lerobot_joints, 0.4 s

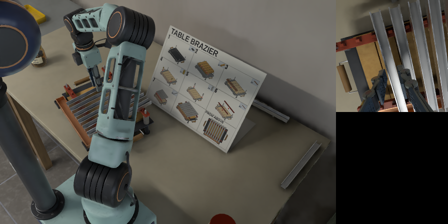R joints -23 43 52 92 -42 64 98, 334 445 143, 8 -1 -100, -20 -98 0, 25. Torso joints 415. Base. Camera -168 -384 963, 51 46 -72, 68 -74 1
{"j1.pos": -22.7, "j2.pos": 42.8, "j3.pos": 52.2, "j4.pos": 91.7, "j5.pos": -41.6, "j6.pos": 64.4, "j7.pos": 97.7, "grip.pos": 18, "t1.pos": 414.6, "forward.pos": 0.0, "left.pos": 0.0, "turn_left.pos": 0.0}

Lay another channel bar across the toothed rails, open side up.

{"j1.pos": -11.6, "j2.pos": 35.9, "j3.pos": 56.7, "j4.pos": 97.5, "j5.pos": -37.7, "j6.pos": 64.7, "j7.pos": 91.3, "grip.pos": 32, "t1.pos": 415.1, "forward.pos": 0.0, "left.pos": 0.0, "turn_left.pos": 0.0}
